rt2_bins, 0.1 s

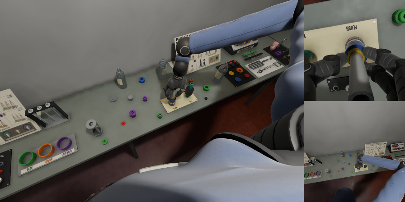R 591 -365 106, 0 3 -100, 15 99 2, 23, tips 0 -23 177, 15 24 178, -15 21 178. Base. Head -21 57. Camera 122 -34 893, 51 -19 -84, -36 -93 0

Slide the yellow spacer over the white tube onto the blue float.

0 128 128 128 128 128 128 210 128 127 128 128 129 128 128 129 128 128 128 128 128 128
